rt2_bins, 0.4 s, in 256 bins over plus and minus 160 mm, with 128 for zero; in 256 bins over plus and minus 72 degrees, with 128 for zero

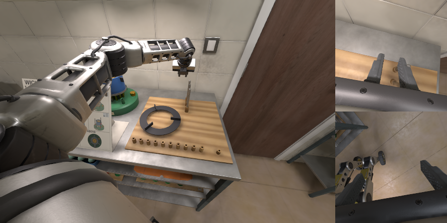R 250 -379 214, 0 0 -100, 0 -100 0, 110. L 693 319 213, 57 28 -77, 44 -90 0, 28. Base. Head 33 41. Camera 111 46 480, 63 41 -66, 54 -84 0

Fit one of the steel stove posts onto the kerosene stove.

0 128 128 128 128 128 128 0 145 101 120 128 128 124 190 128 128 128 128 128
